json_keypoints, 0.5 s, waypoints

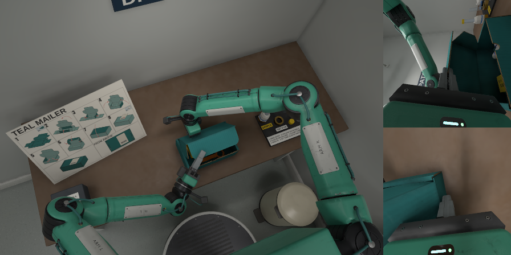R 600 -46 58, -14 0 -99, 99 2 -14, 0. L 472 -39 175, 63 -75 20, 31 0 -95, 2. Base. Camera 270 161 1163, 30 -19 -94, -36 -93 8
{"right": {"points": [616.3, -46.9, 176.6, 590.0, -46.7, 59.1, 609.8, -46.2, 56.4]}, "left": {"points": [396.9, 50.8, 150.8, 475.5, -39.5, 164.9, 468.6, -39.5, 185.8]}, "base": [0.0, 0.0, 0.000]}

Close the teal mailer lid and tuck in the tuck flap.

{"right": {"points": [614.7, -47.4, 172.3, 587.7, -46.9, 54.9, 608.0, -46.4, 52.1]}, "left": {"points": [403.6, 50.6, 136.9, 480.2, -39.9, 158.2, 471.9, -40.1, 177.2]}}
